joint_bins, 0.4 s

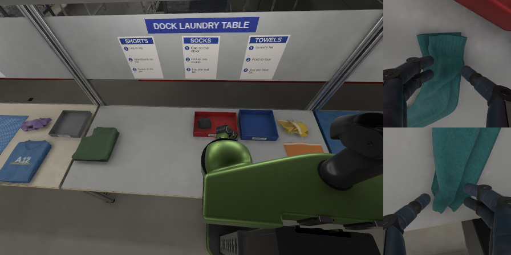R joints -60 -8 100 17 -55 153, 255 132 64, 0 0 -100, -14 -99 0, 48, tips 0 -34 145, 12 32 146, -12 32 147. L joints -7 8 82 37 -73 112, 532 103 63, 0 -1 -100, 35 -94 1, 38, tips 0 28 146, 12 -27 147, -12 -27 147. Torso joints 749. Base. Camera -112 280 1248, 55 9 -83, 8 -100 -5

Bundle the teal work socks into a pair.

128 128 127 128 129 128 97 128 128 128 128 128 128 128 128 128 128 128 127 128 129 127 95 128 128 128 128 128 128 128 128 128 156 128 128 128
